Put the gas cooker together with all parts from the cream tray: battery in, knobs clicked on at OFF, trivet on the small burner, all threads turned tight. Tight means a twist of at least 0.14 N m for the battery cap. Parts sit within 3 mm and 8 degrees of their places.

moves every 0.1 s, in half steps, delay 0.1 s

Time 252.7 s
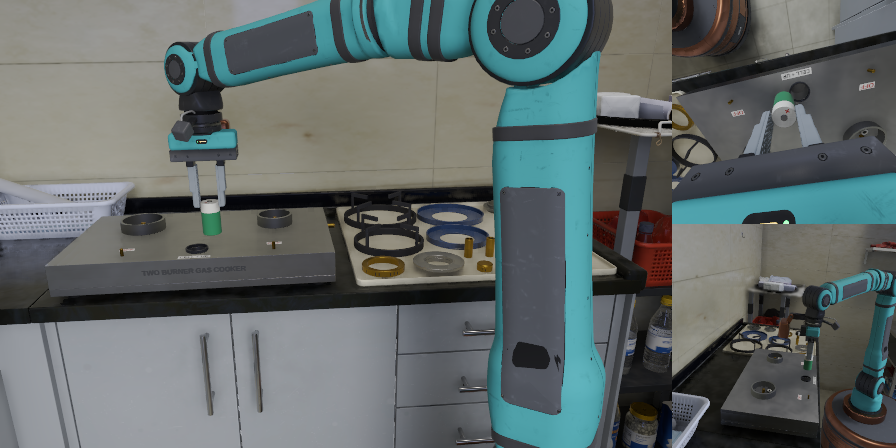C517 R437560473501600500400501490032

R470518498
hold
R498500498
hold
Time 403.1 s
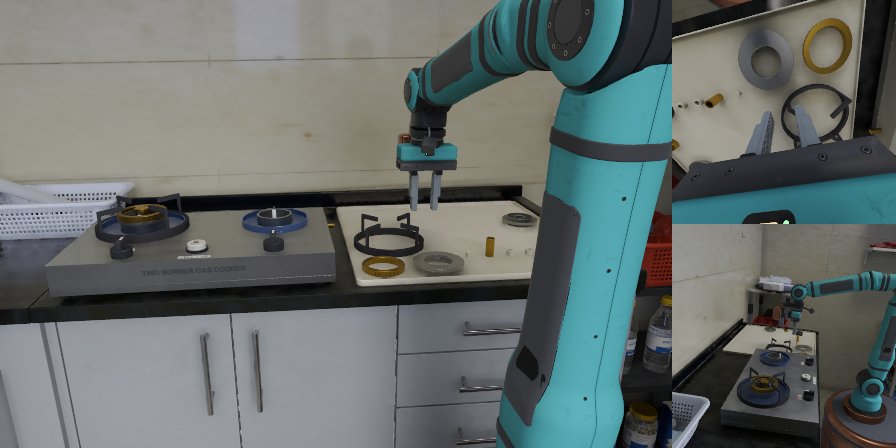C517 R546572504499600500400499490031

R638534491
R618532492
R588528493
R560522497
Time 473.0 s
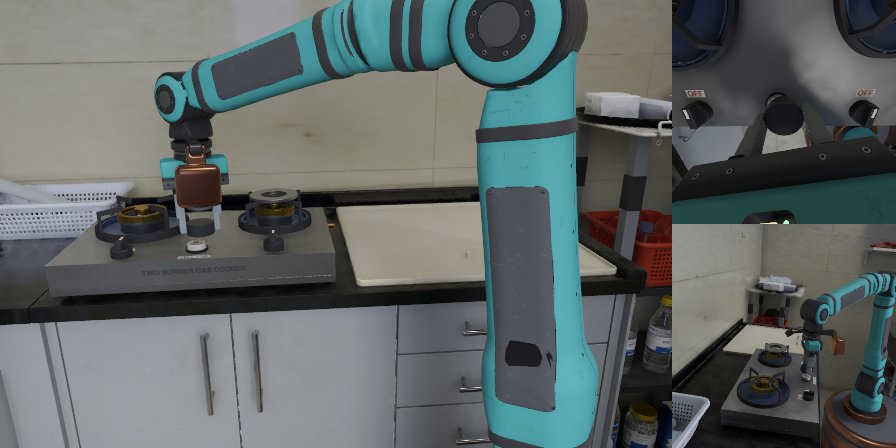C517 R435571474501600501594499533049

hold
hold
R502498498
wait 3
R506498500
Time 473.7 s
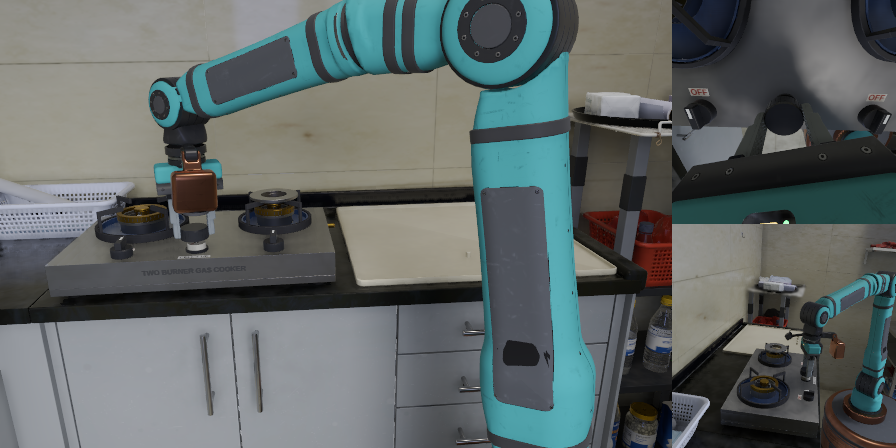C517 R433572473500600501594500535049

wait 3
R502496498
hold
hold
R502500498
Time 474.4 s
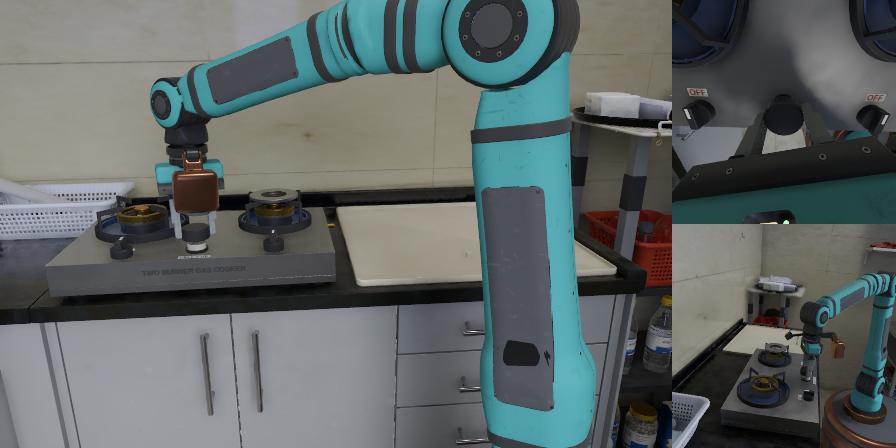C517 R434572473500600501594500535049

R502504498
R502508498
R502510498
R502510498
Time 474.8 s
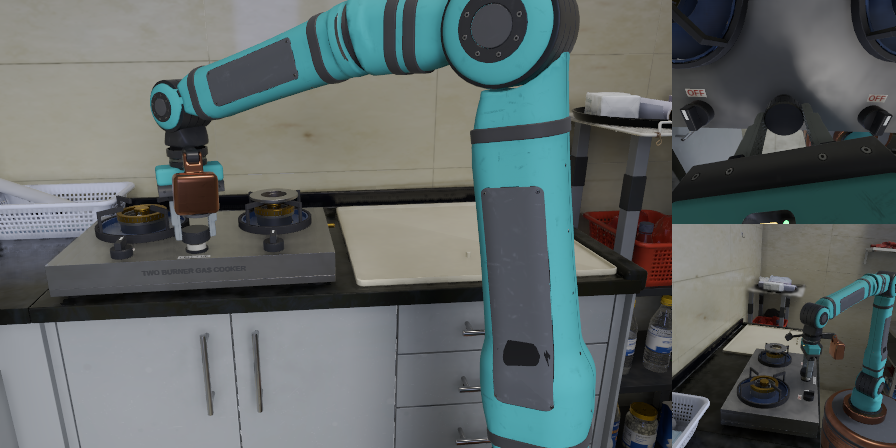C517 R434574473500600501594500535049

R502510498
R502508498
R502508498
R502508498
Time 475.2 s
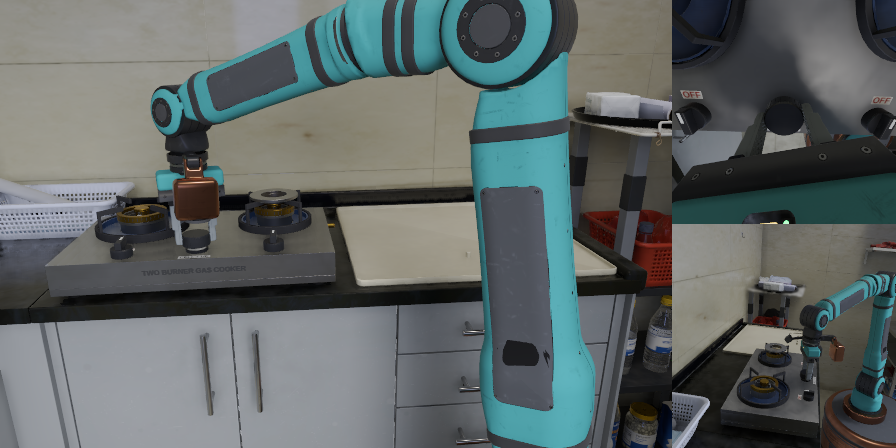C517 R434576473500600501594500535049

R502508498
R502506498
hold
R502496498
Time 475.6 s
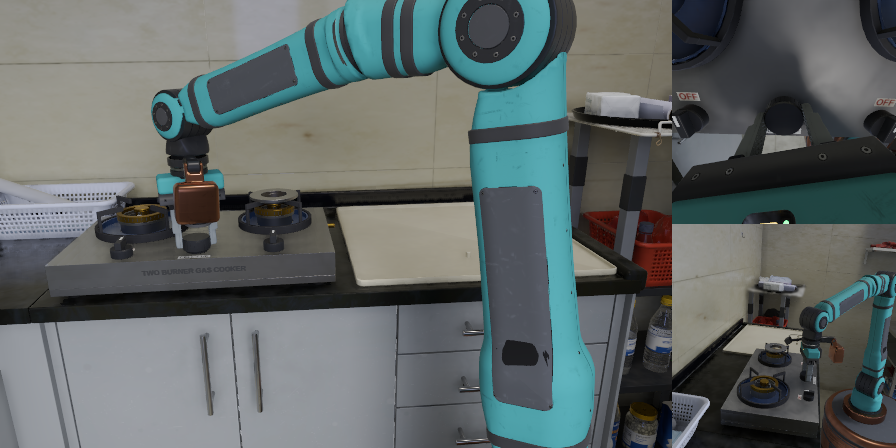C517 R434577473500600501594500535049

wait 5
R502498498500546500500
R502500498500590500500
R502500498498624500500
R502500498500634502500
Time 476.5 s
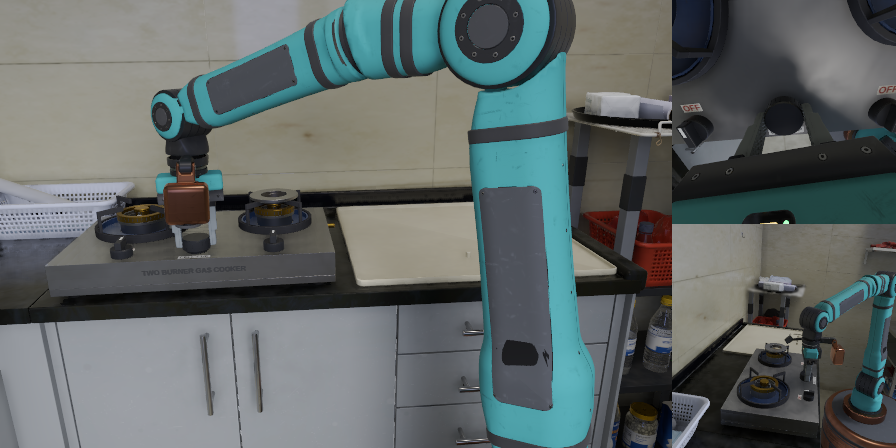C517 R434577473500600501600500504049

R502500498500638502500
R502500498500638502500
R502500498500638502500
R502500498500638502500
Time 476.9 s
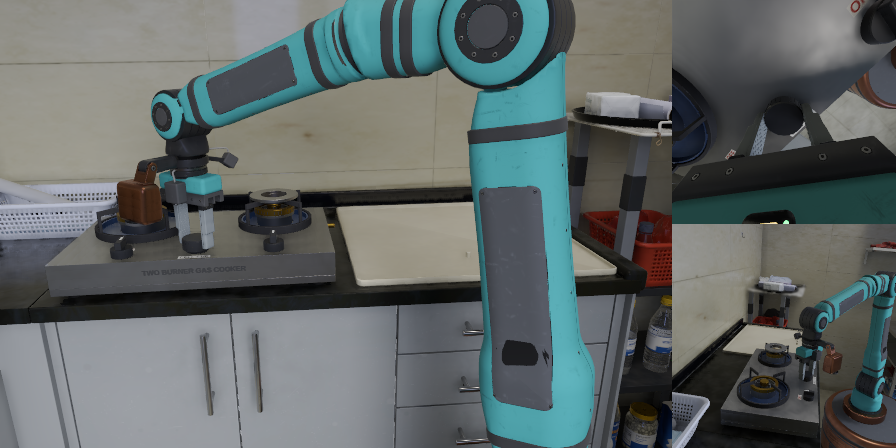C517 R434577473500600500572500430049

R502500498500638502500
R502500498500638502500
R502500498500638502500
R502500498500638502500
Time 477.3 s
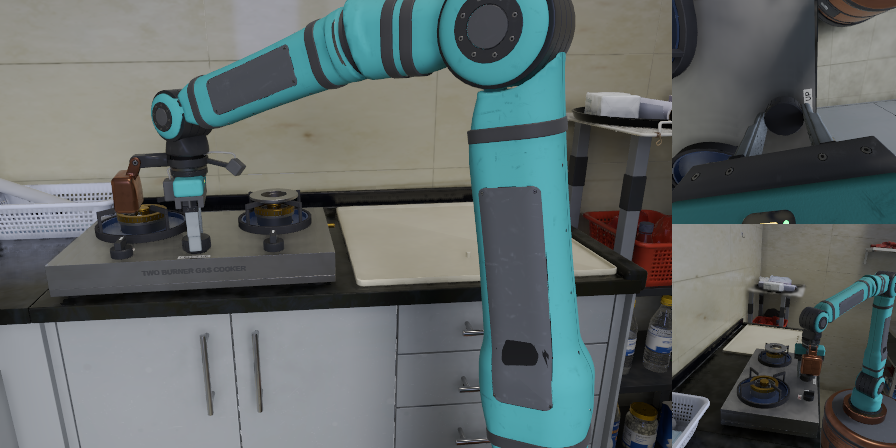C517 R434577473500600500498500400049

R502500498500638502500
R502500498500638500500
R502500498500638500500
R502500500500638500500
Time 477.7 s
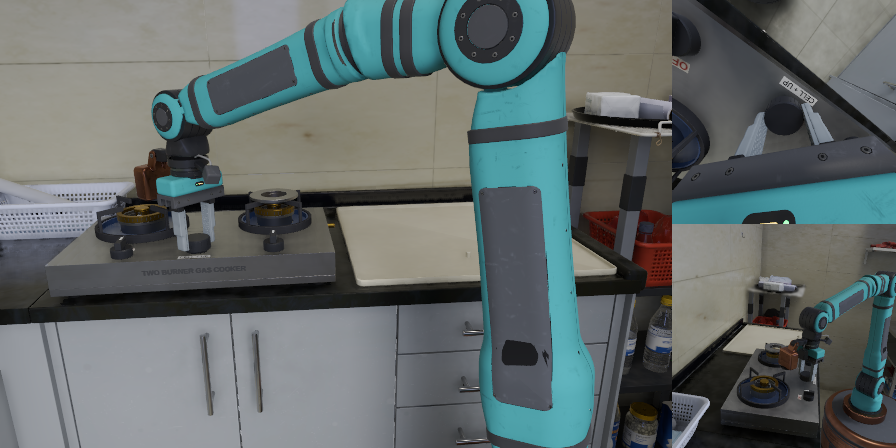C517 R434577473500600500426500433049

R502500500502638500500
R502500500500638500500
R502500500500638500500
R502500500500638500500
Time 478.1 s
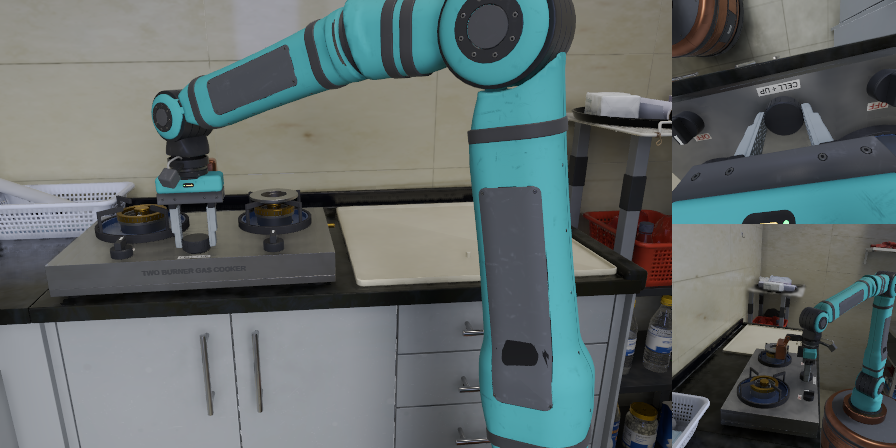C517 R434578473500600500400500499049

R502500500500638500500
R502500500500638500500
R502502500500638500500
R504502500500636500500
